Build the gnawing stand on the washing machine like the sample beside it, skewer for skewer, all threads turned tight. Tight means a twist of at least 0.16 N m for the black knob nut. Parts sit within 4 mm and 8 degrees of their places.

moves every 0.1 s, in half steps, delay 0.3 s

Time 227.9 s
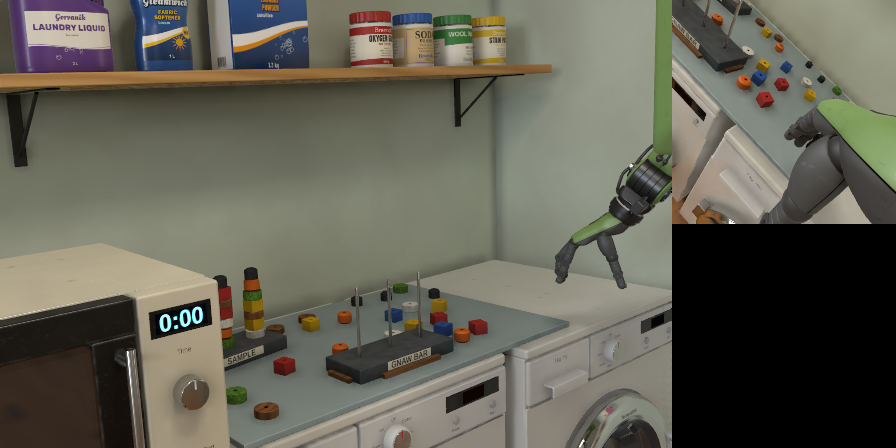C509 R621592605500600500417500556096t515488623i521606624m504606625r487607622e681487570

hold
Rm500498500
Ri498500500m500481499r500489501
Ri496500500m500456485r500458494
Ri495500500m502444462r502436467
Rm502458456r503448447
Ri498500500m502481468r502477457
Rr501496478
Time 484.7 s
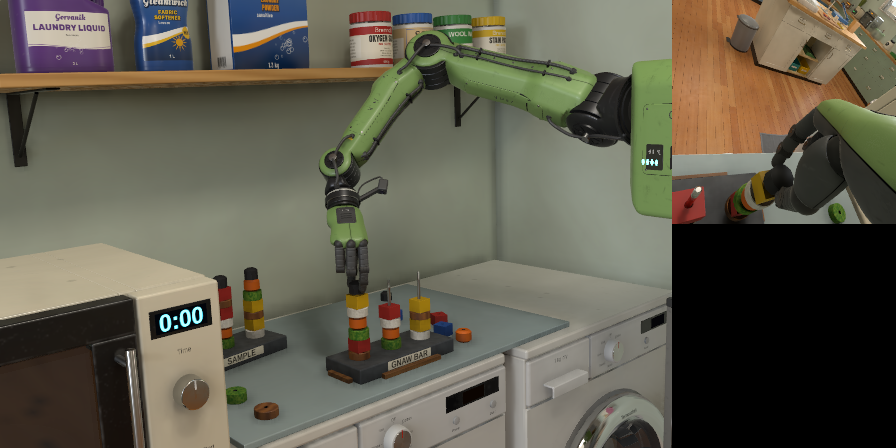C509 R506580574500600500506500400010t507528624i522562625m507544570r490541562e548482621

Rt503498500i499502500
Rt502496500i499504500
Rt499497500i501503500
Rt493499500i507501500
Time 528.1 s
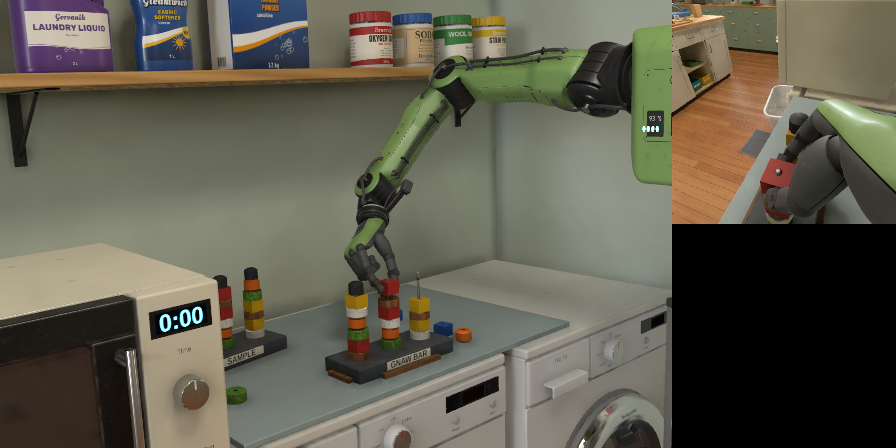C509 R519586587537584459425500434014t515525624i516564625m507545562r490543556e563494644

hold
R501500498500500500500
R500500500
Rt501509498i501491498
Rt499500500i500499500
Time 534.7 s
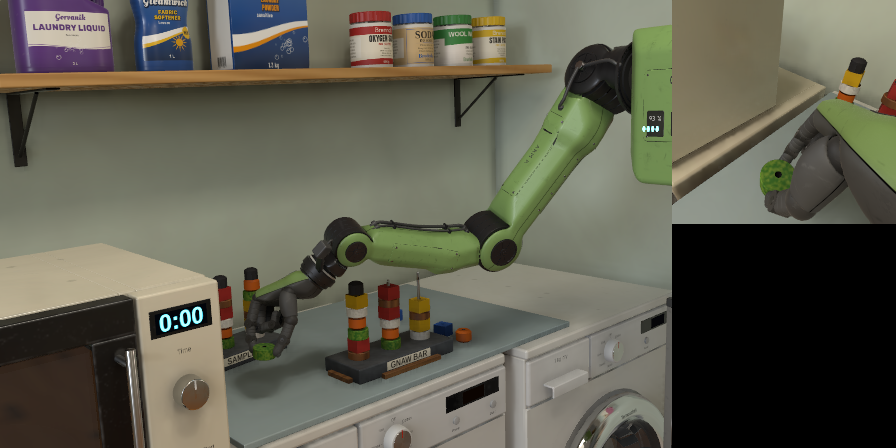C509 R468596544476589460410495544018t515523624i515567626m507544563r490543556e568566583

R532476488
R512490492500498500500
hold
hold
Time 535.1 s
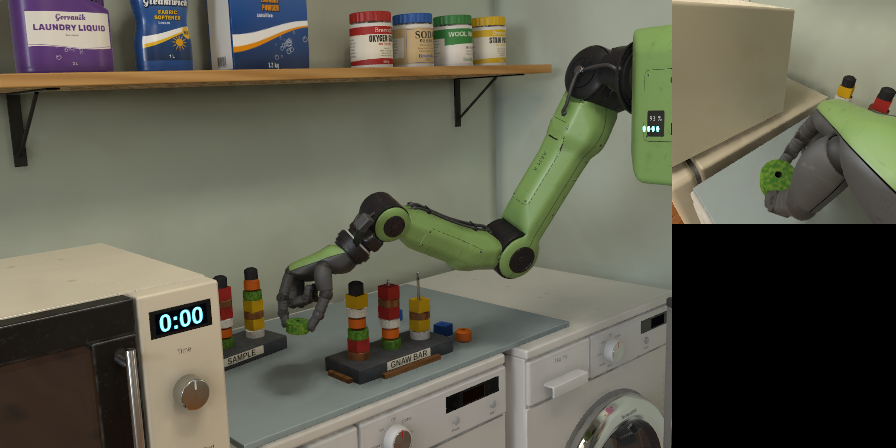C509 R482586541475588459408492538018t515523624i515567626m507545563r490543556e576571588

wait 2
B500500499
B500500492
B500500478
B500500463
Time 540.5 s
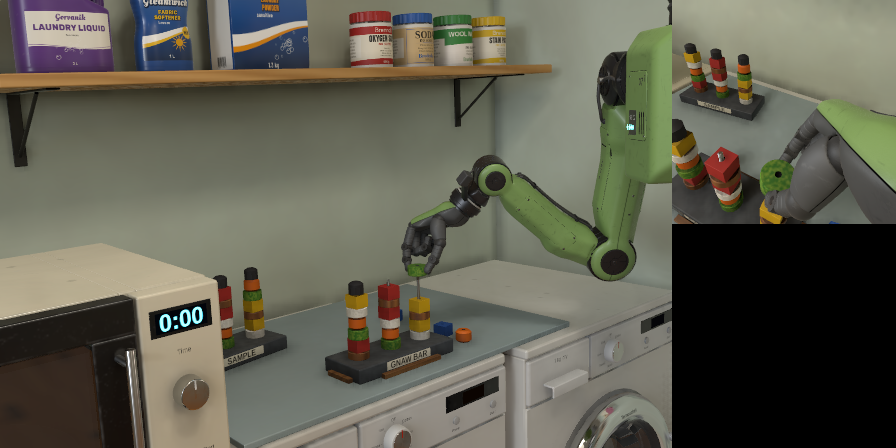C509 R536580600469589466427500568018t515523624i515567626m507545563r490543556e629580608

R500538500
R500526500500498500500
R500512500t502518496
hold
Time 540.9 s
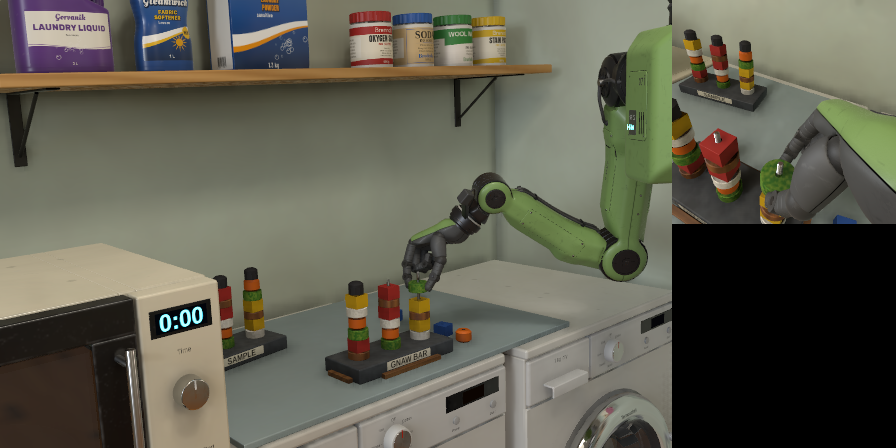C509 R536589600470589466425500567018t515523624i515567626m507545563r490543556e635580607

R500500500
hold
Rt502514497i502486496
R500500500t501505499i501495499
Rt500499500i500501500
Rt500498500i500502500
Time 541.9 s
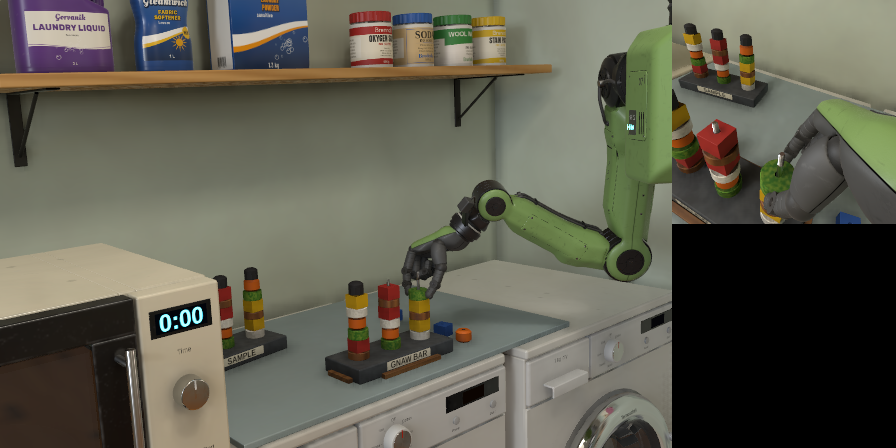C509 R536592600470589466425500566021t515521624i515569626m507545563r490543556e637580607

R515470505506498500500t500499500m499500506r500499505
R529482509511494496500m499500506r500499505
R544496514518488494500m500500505r500499504
R558512515524482494500m500499504r500499504
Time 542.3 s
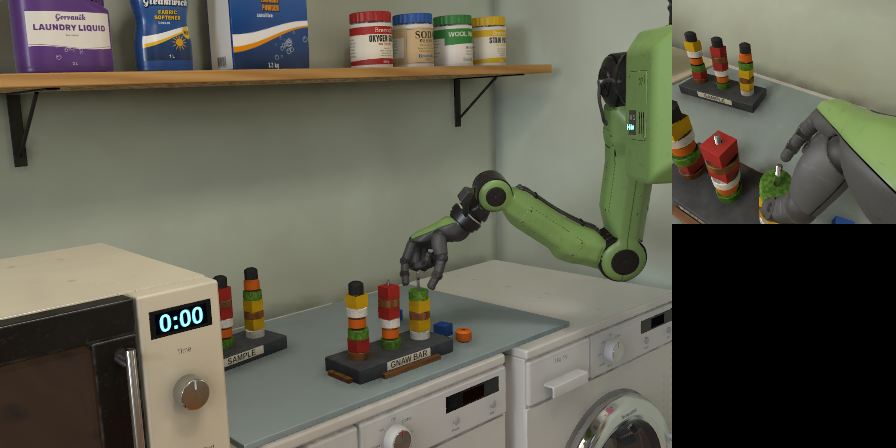C509 R536586600470589467425500566030t515515624i515577626m507544567r490542559e634580608

R568528516528476489500m500500502
R562550519529474485500
R547568522527472481500
R529576522524476478500
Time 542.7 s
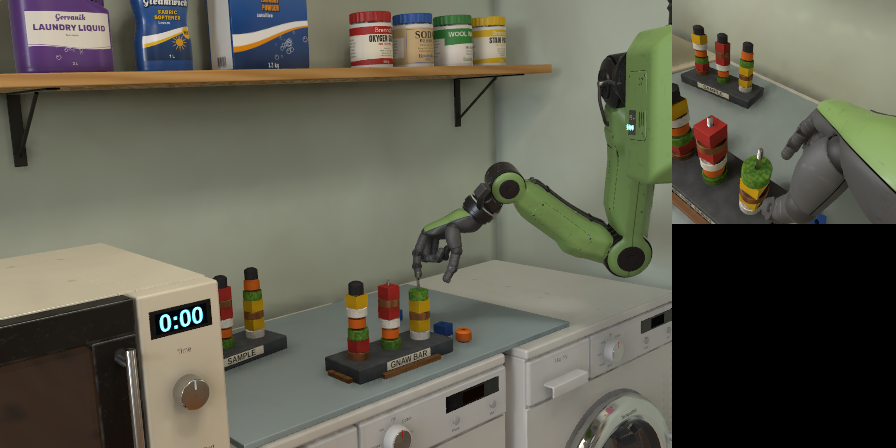C509 R545585603475594476420494559030t515516624i515578626m506544573r490541565e641579613

R516574521521478481500
R511562518515482486500
R510544513511488491500
R505522507505494494500
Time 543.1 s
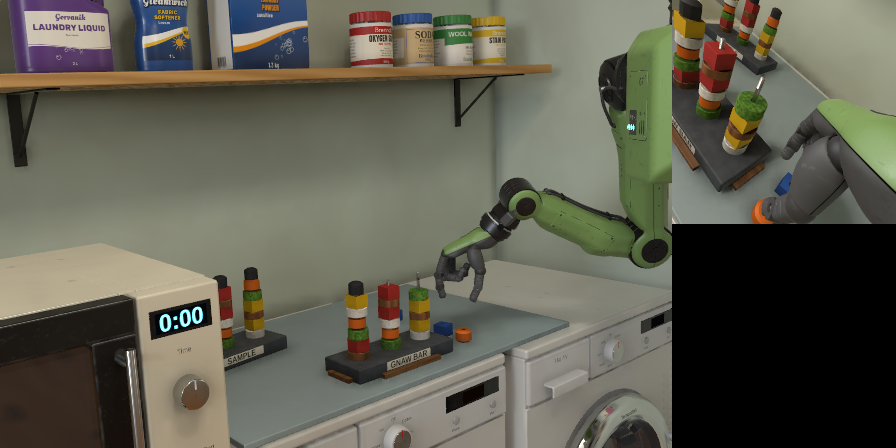C509 R557599609492599492409496541030t515516624i515578626m506544574r490541566e652576617

R500508503
hold
hold
R501518496500496500500t500504500i500495499
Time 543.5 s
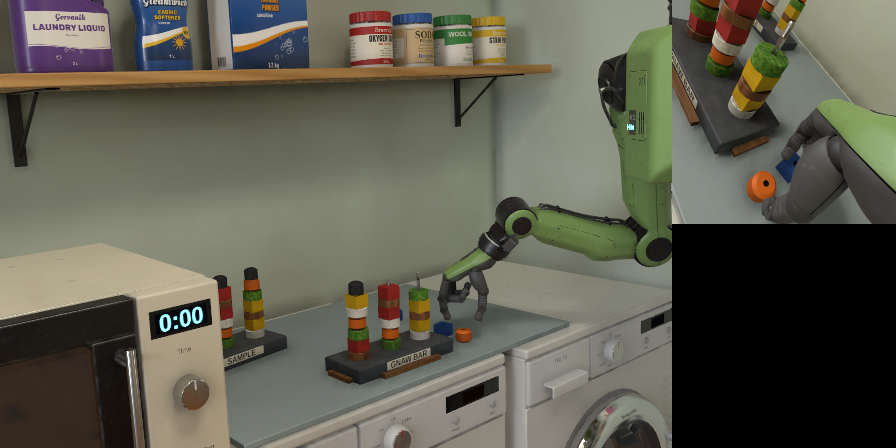C509 R559609612500600500405500532030t515516624i515578626m506544574r490541566e654576617

R501536493500494500500t500505500i500494499
R502540494500494500500
R500534497t500504500i500496500
R500520500500498500500t500504500i500497500
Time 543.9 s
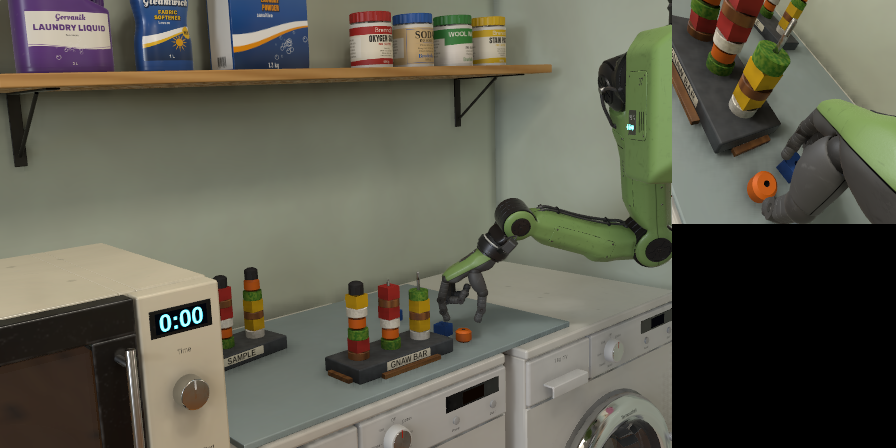C509 R559611612500600500405500531029t515517624i515577626m506544574r490541566e654576616

R500506500t500504500i500497500
Rt500504500i500496500
Rt499504500i499497500
Rt499504500i499497500
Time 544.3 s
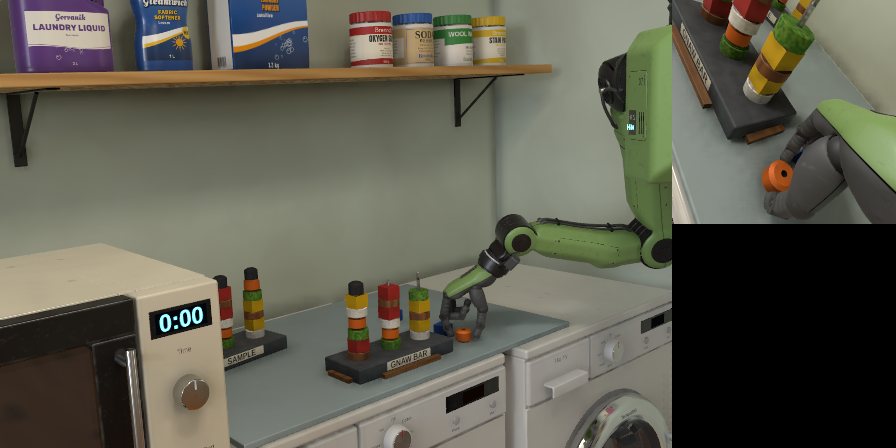C509 R559618611500600500404500528021t515522624i516571625m506544574r490541566e655576614

Rt500504500i500496500
Rt500505500i500496500
Rt500502500i500498500
Rt501508498i501492498m500500499r500500499
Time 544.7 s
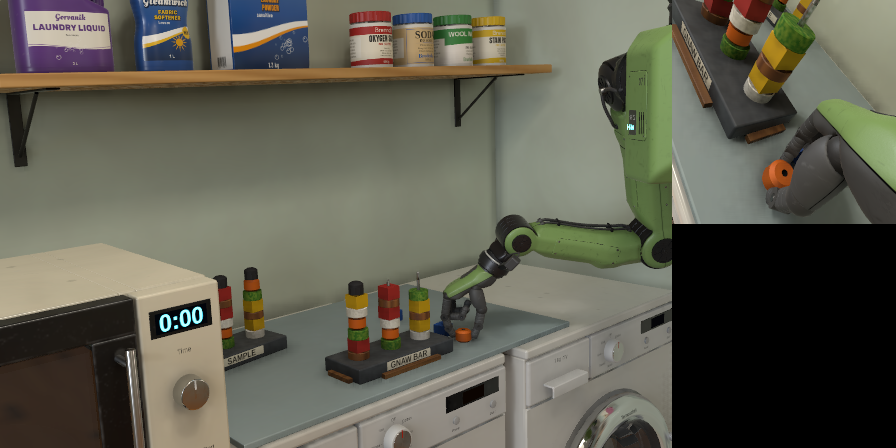C509 R559618611500600500404500528015t515526624i515568625m506544574r490541566e655576614

Rt501514496i502486496m500500497r500500497
Rt502517495i503484495
Rt501517495i502483495m500500497r500500497
R500496500i502483495m500500497r500500497
R497474500500502500500m500500497
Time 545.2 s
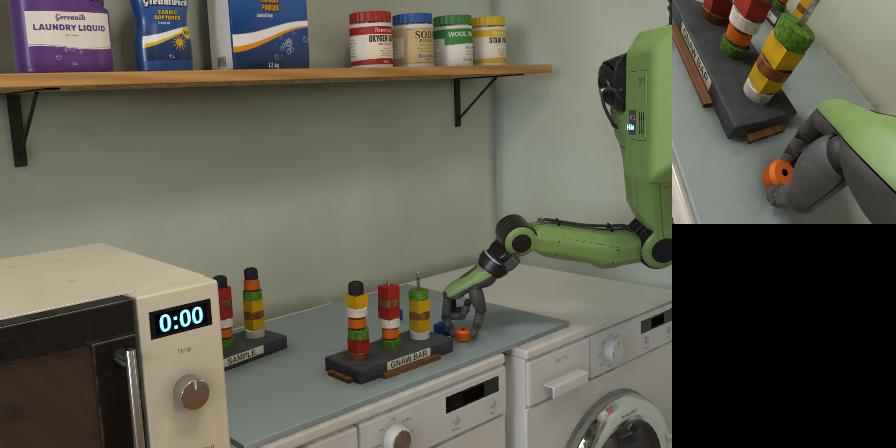C509 R559618611500600500404500528011t515529624i515567625m506544573r490541565e655576614

R493446499502504501500t502517495m500500497r500500497
R477422493502504501500
R458408490m500500497r500501497
R444398489503502500500
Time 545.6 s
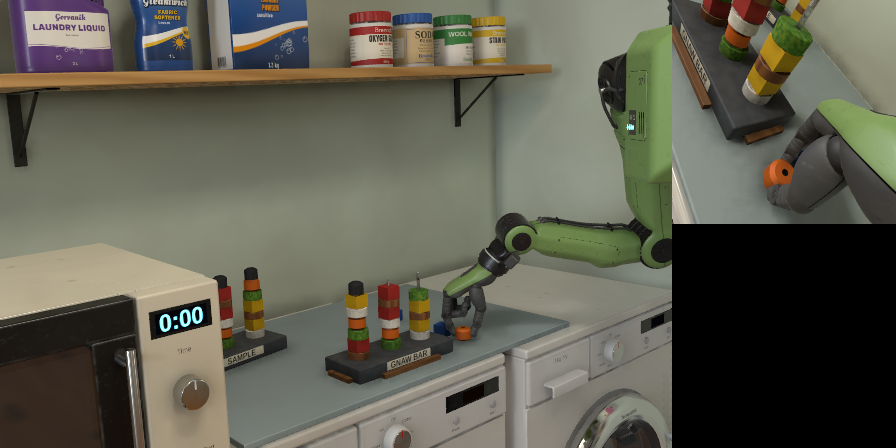C509 R559615611500600500404500528011t515529624i515566625m506544569r490541561e655576615

R439396488m500500497r500501498
R442404487
R448414487500498500500m500501498r500501498
R458436485498498499500
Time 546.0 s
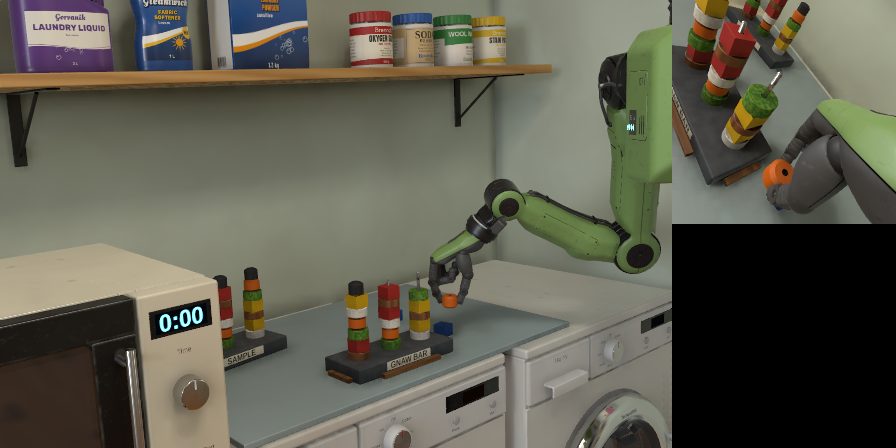C509 R551596610499600501405499530011t515529624i515566625m506544566r490541558e641579614

R466458484496498499500
R481478489
R494492495500498500500
hold
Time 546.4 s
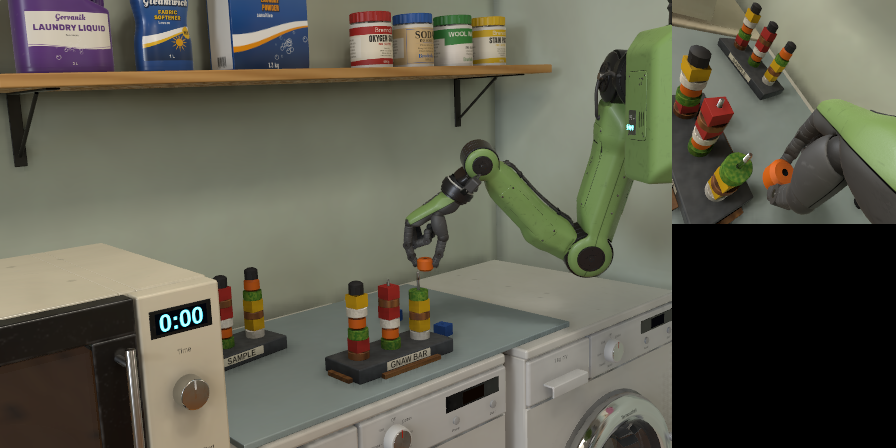C509 R540578607500600501404500530011t515529624i515566625m506545563r490543556e617578610

hold
hold
R496504486500492500500
R495506472500486500500
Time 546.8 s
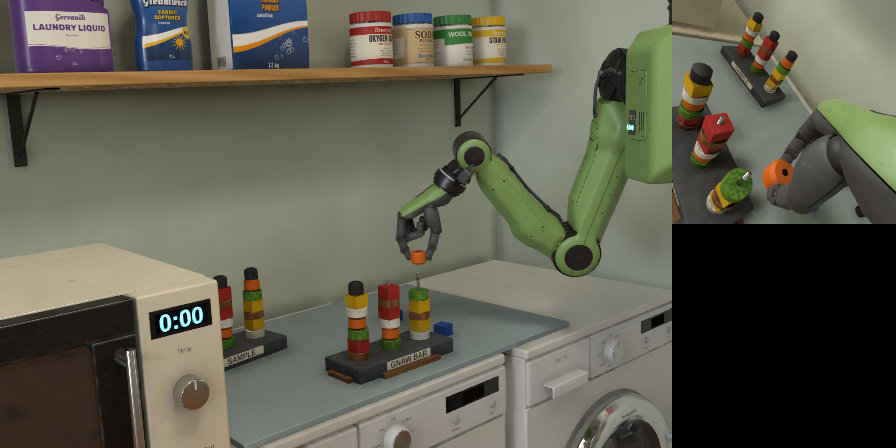C509 R537575605500600500404500528011t515529624i515566625m506545563r490543555e613577608

R495506469500484500500
R495506475500486500500
R496506486
R500506494
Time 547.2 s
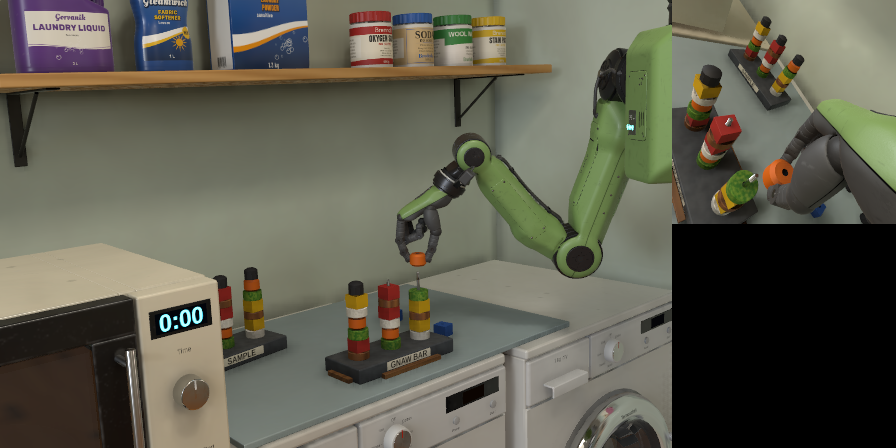C509 R536576602500600500403500523011t515529624i515566625m506545563r490543555e613577605

R501506498
R500508500
R500508500
R500508500
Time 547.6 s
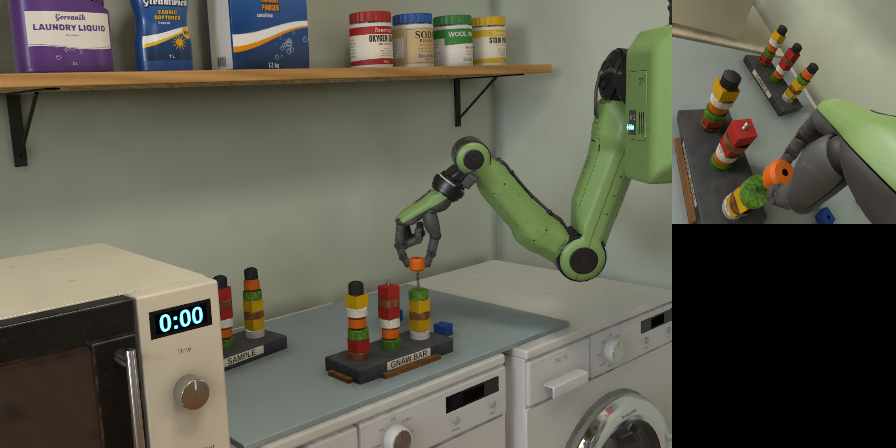C509 R536577599500600500401500517011t515529624i515566625m506545563r490543555e613578602

R500506500
hold
hold
hold
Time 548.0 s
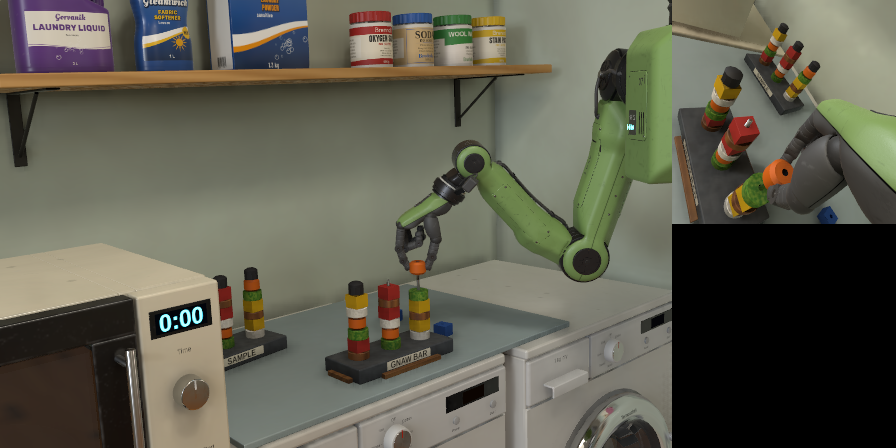C509 R536579599500600500401500517011t515529624i515566625m506545563r490543555e615578602

R500516500500498500500
R501534498
R501536498
R500526500
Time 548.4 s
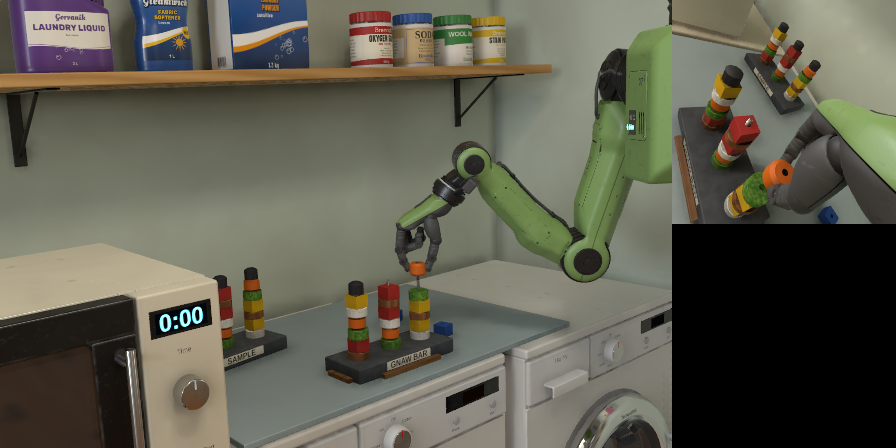C509 R536579599500600500401500517011t515529624i515566625m506545563r490543555e615578602

R498514499
hold
hold
R500500500
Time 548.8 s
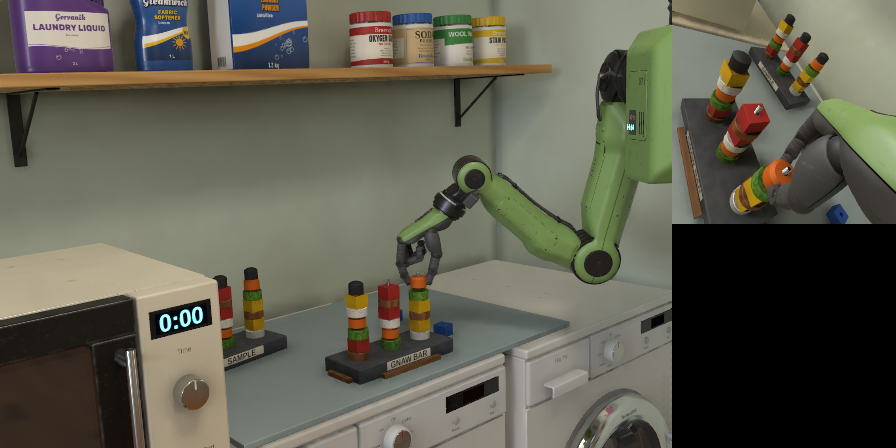C509 R536586599500600500401500516011t515529624i515566625m506545563r490543555e619579601

Rt500513496i502487496
Rt500504499i501496499
Rt500499500i500501500
Rt500498500i500502500
R500498500t501497500i500503500
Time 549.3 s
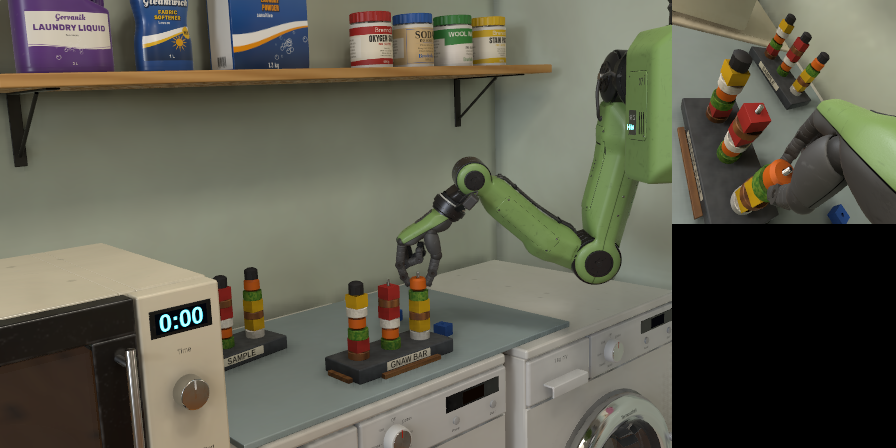C509 R536587599500600500401500516012t515529624i515566625m506545563r490543555e620580601

R500480500t500496500i500504500
R500462500500502500500t500490500i500509500m500499505r500498505
R499460507500504500500t500491500i500506500m500498507r500497506
R498470517501508498500i500504500m500498508r500497507
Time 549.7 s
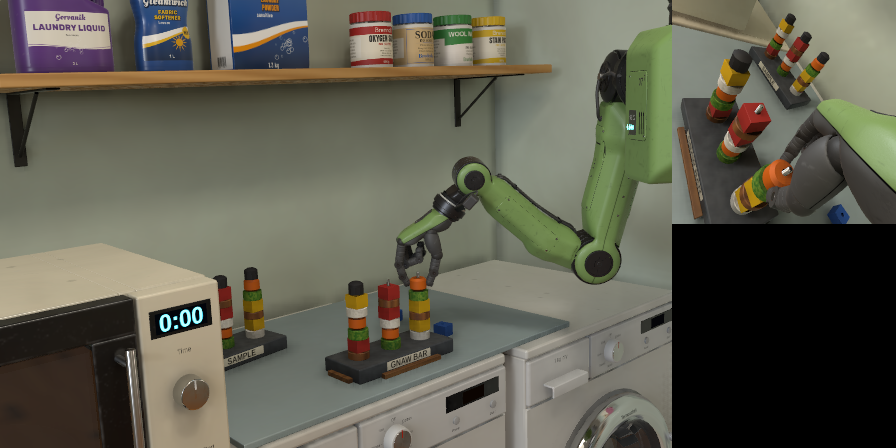C509 R536586599500600500401500516016t515526624i515569625m506545563r490543555e620580601

R496484536503514497500m500500506r500500506
R493500552504520498500m500501504
R488514572505526497500r500501503
R486524590505534497500
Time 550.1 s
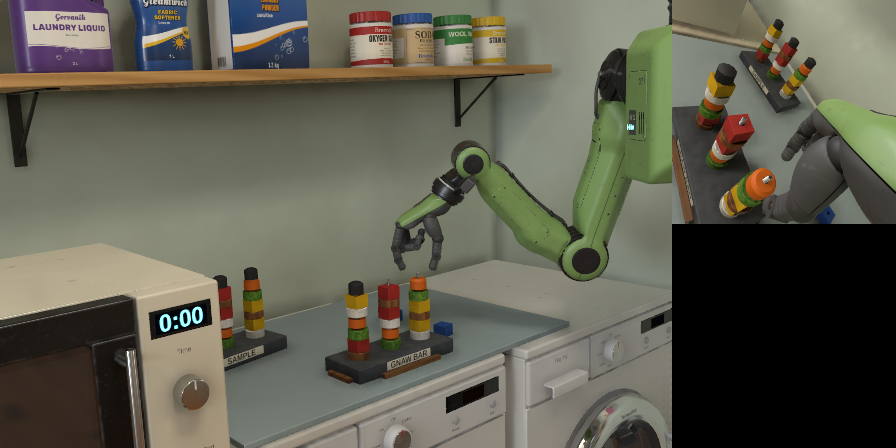C509 R536578601500600500402500521027t515517624i515576625m506543571r490539562e615578603

R482532603505538497500m500500501
R481538611505540497500
R483540615504542498500
R485540616504542501500
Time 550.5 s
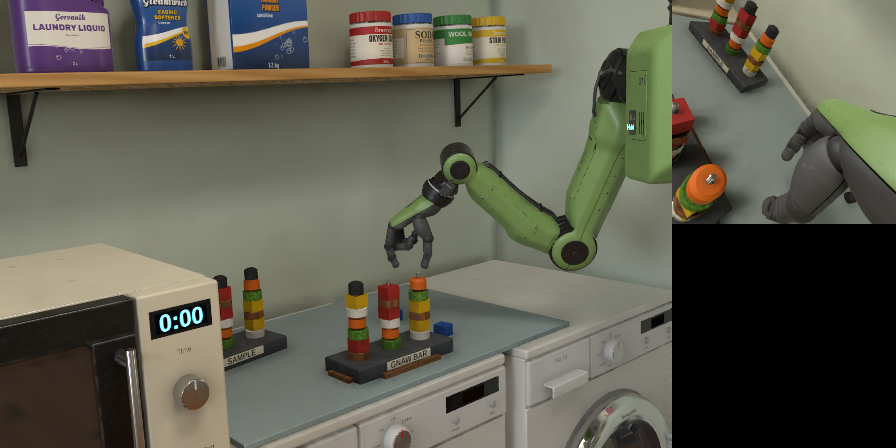C509 R533581615503600503408501538029t515517624i515576625m506544573r490540566e614575615

R485540616504540501500
R488540616502540501500
R489540617500542503500
R492540617500542503500
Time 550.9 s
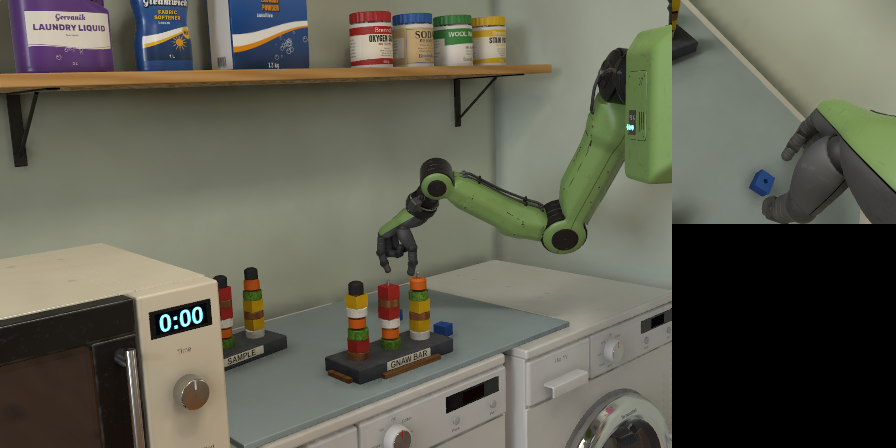C509 R529591643506600505426501568029t515517624i515576625m506544574r490540566e614570630

R495538617500540506500
R498536616499538507500
R501532606499536507500
R503526592499532507500
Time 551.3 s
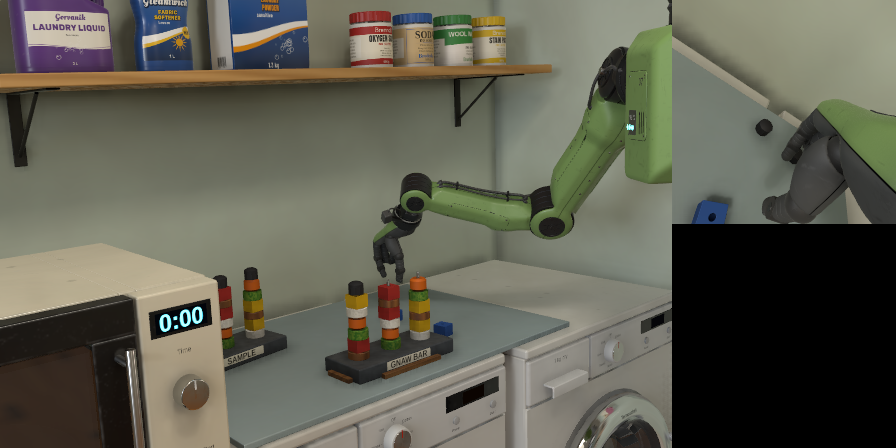C509 R527600668506600503451501587029t515517624i515576625m506544574r490540566e610564638

R504520572499526507500
R504514551499518504500
R503506527500508503500
hold
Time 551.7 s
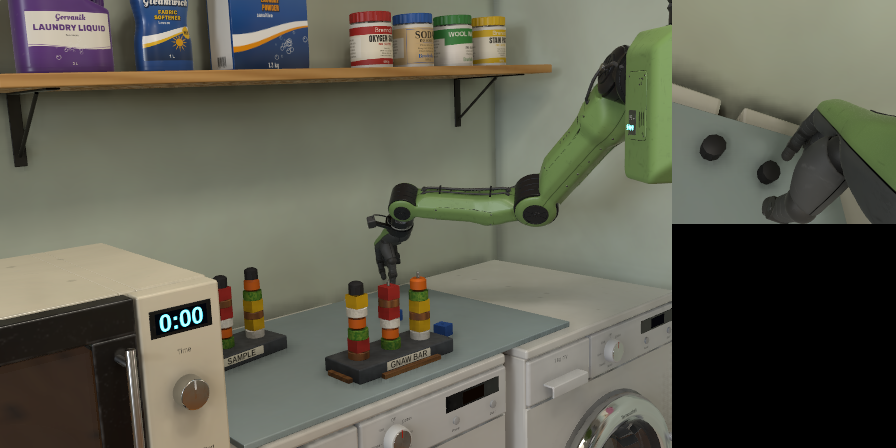C509 R526607689502600500475500597029t515517624i515576625m506544574r490540566e604557643

hold
R501498498500500500500
R501500498t500505500i500496500
R497508497500496500500i500495500
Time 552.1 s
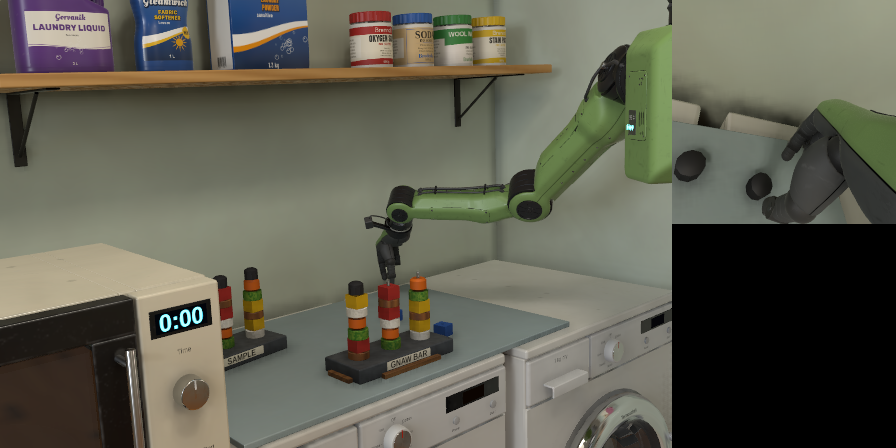C509 R527609694500600500481500598029t515517624i515576625m506544574r490540566e602555644

R493520496500490500500t500505500
R493530496500488500500t500505500i500495500
R496534499500488500500t500504500i500495500
R498530499500490500500t500504500
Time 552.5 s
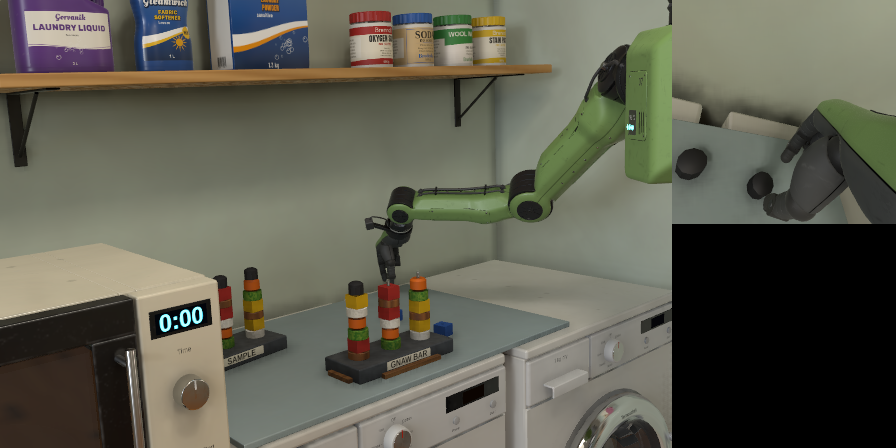C509 R526610694500600500479500598023t515520624i515573625m506544574r490540566e602555644

R498522499500494500500t500504500i500495500
R501512498500496500500t500505500i500495500
Rt500505500i500495500
Rt500504499i500496499
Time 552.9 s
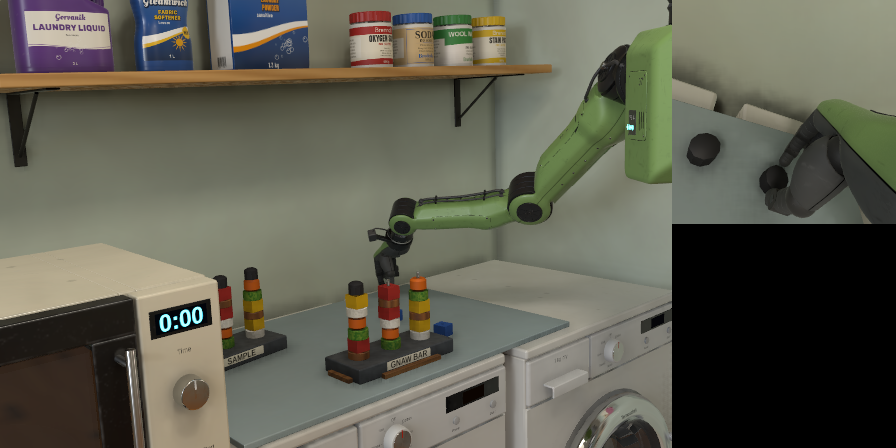C509 R525616694500600500471500596016t515525625i515568625m506544574r490540566e601556642

Rt501510497i502490497m500500497r500500498
Rt501516495i502484495r500500497
Rt501517495i502484495m500500497
R500500500t501518495i502483495m500500497r500500497
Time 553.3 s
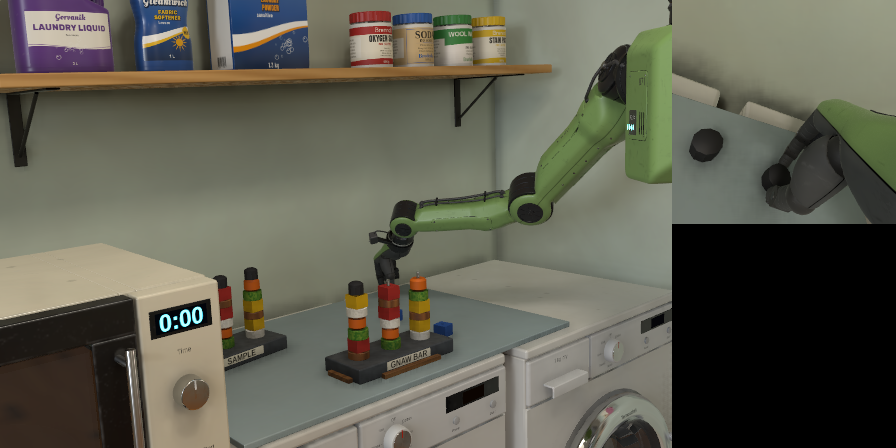C509 R525617694500600500470500595013t515527625i515566626m506544574r490540566e601556642

Rm500500497r500500497
Rm500500497
Rm500500497r500501497
hold
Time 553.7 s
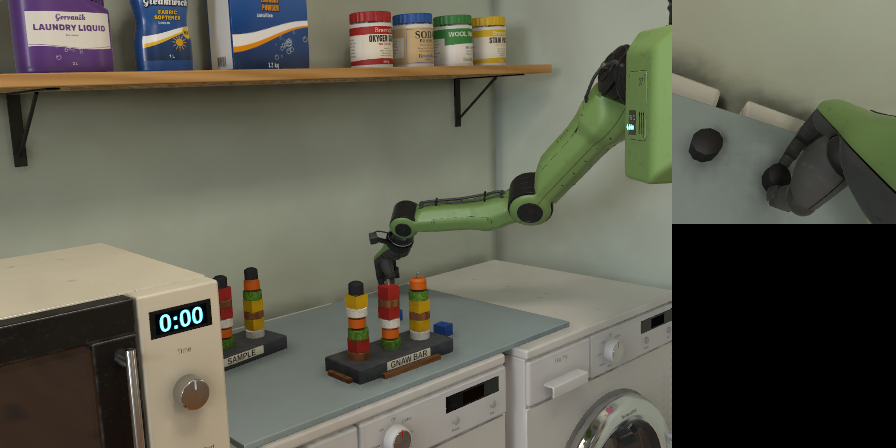C509 R525617694500600500470500595012t515528624i515565625m507544570r490541562e601556642

Rm500500497r500501497
hold
R500486497500502500500m500500497r500501498
R500464494500508500500
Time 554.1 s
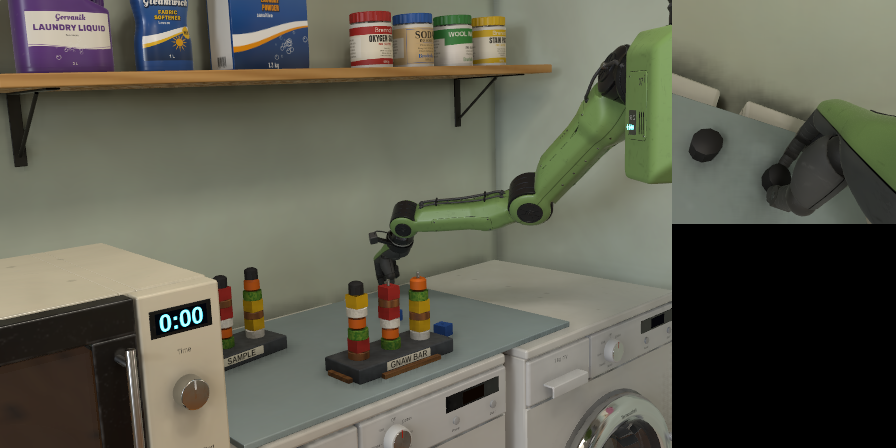C509 R525617694500600500470500595012t515528624i515565625m507544567r490541559e601556642

R498448477501506498500
R499446449501494496500m500501499r500501499
R499452418502480494500
R502456393504468493500
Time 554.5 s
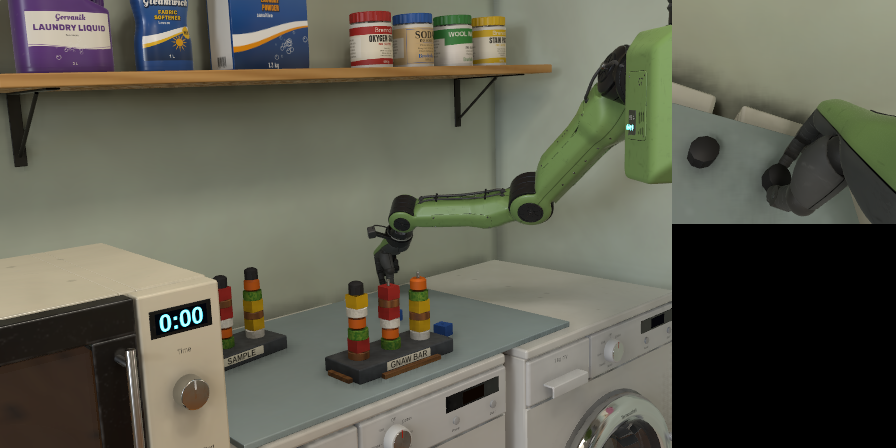C509 R525612693500600500473500596012t515528624i515565625m507544564r490542557e602556643

R505458380502462494500
R508458377501460496500
R509458376500458494500
R511458377498458496500
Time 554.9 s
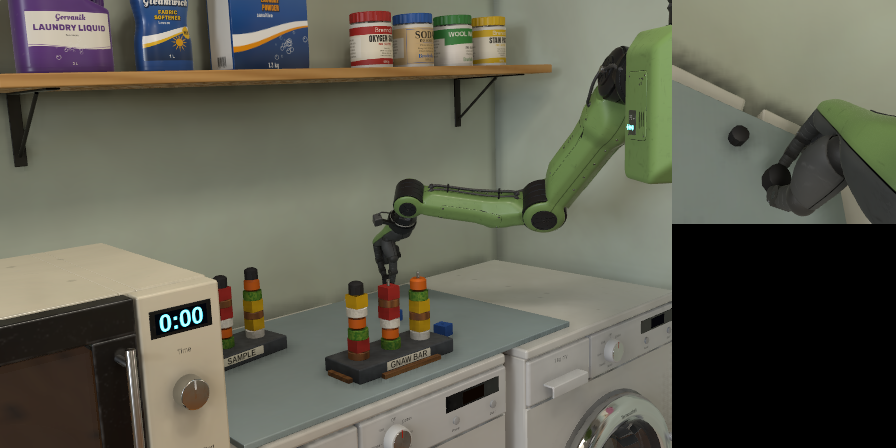C509 R526602674504600503457499590012t515528624i515565625m507545563r490543556e608560641

R513456377497460497500
R516456377496460499500
R519456377496458502500
R520456378496458502500
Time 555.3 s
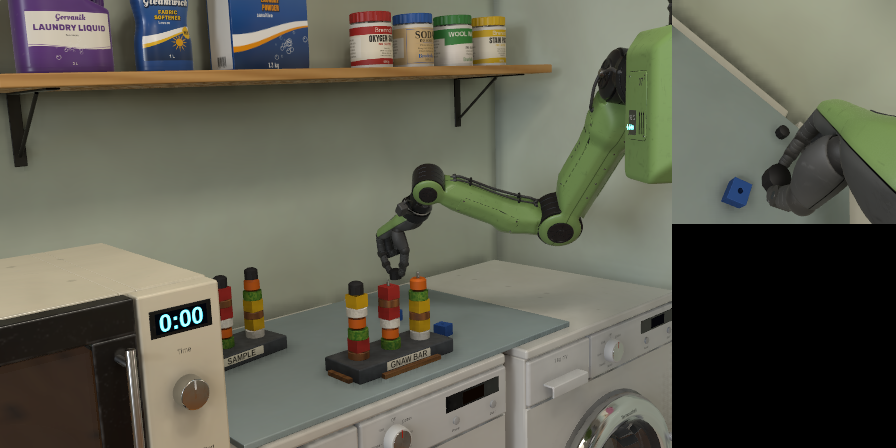C509 R528593652505600505435500576012t515528624i515565625m507545563r490543556e613567635

R520456385495460503500
R517458394495462503500
R516466411493468502500
R513474432496476502500
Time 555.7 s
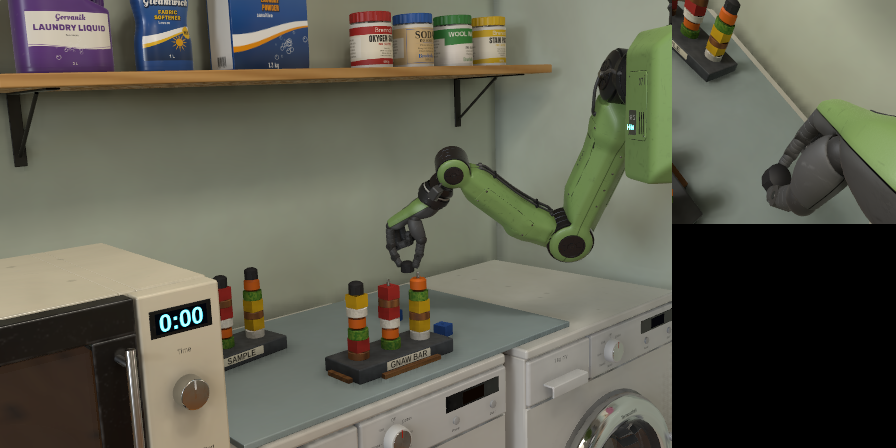C509 R534582623503600504413500549012t515528624i515565625m507545563r490543556e615573624

R508484457496486502500
R503494481497494500500
hold
hold
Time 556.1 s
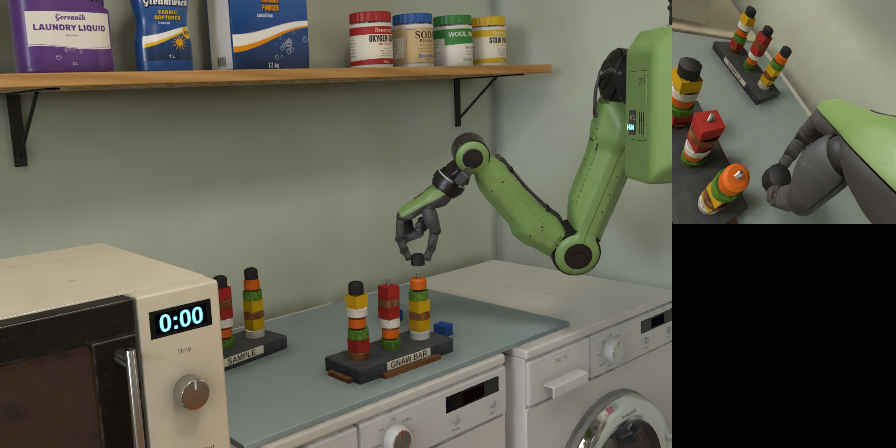C509 R537575607500600501405500530012t515528624i515565625m507545563r490543556e613577610

hold
R496502483500492500500
R494504471500484500500
R492504469500484500500
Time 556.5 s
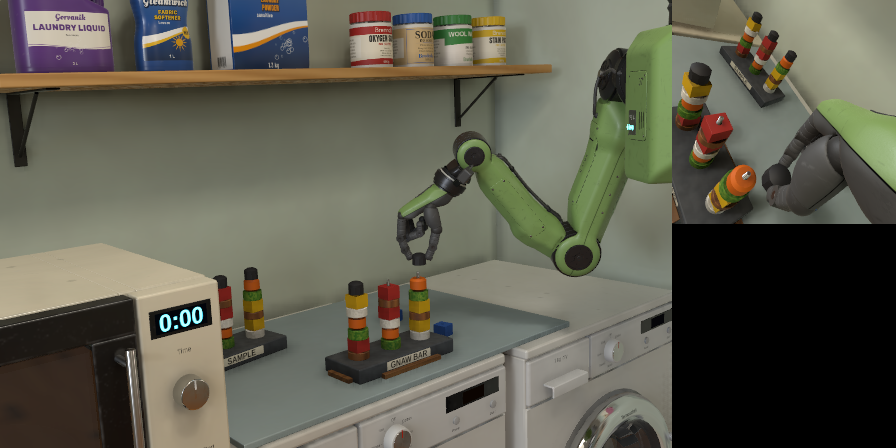C509 R537575605500600500404500529012t515528624i515565625m507545563r490543556e613577608

R492504475500488500500
R495506485
R500506494500498500500
R501506498
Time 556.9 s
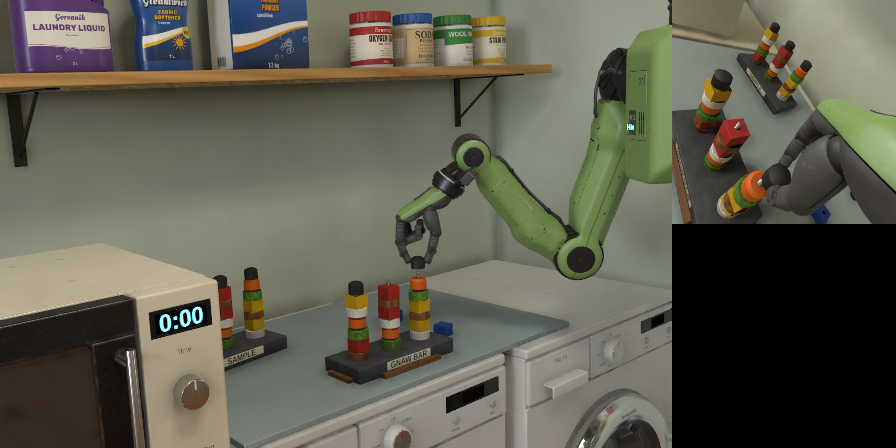C509 R536576600500600500402500519012t515528624i515565625m507545563r490543556e612577603

R500508500500500500500
R500510500
R500508500
R500506500
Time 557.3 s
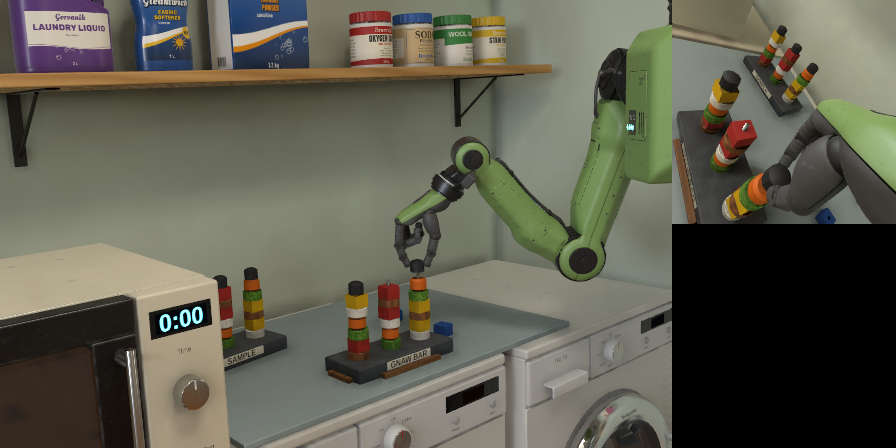C509 R535577599500600500401500517012t515528624i515565625m507545563r490543556e613578601

hold
hold
R498504499
R498508499
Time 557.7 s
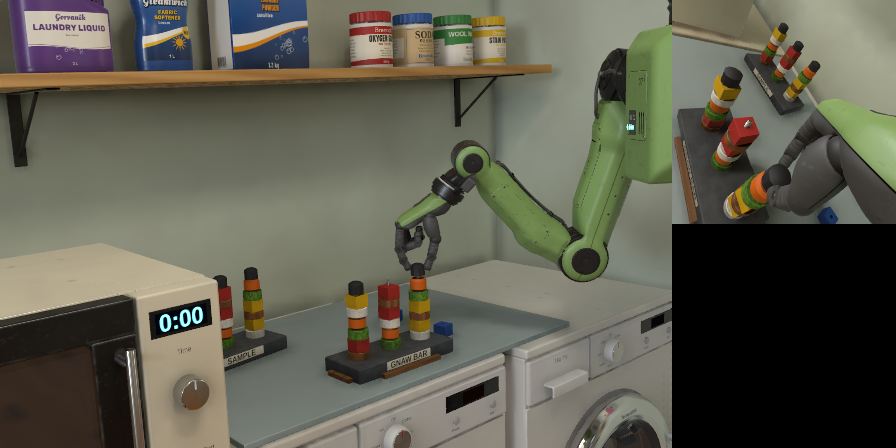C509 R535579599500600500401500517012t515528624i515565625m507545563r490543556e614578601

hold
hold
R497504500t501510498i502491498m500500501
Rt500500499i500501500m500500502r500500502
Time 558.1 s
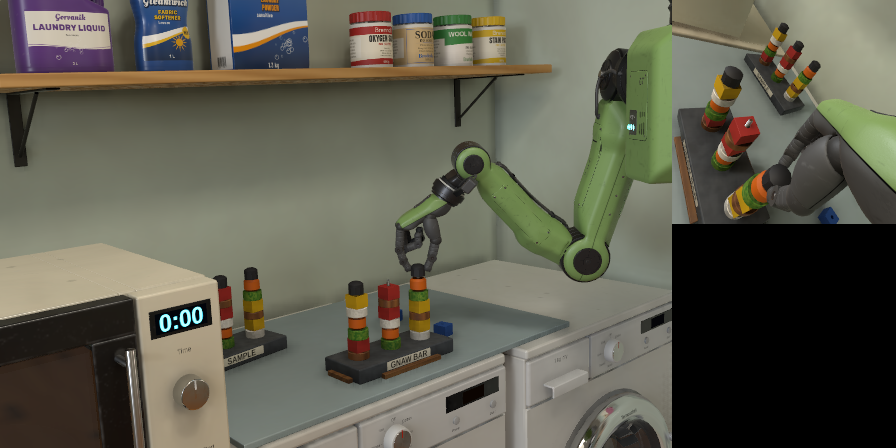C509 R536579599500600500401500517012t515528624i515565625m507545563r490543556e614578601

Rt500496500i500505500m500500503r500499502
Rt496497500i504504500r500499503
Rt490500500i510501500m500500502
Rt485505500i514495500m500500502r500500502
Rt486508500i513493500
Rt493509500i506492499m500500502r500500501
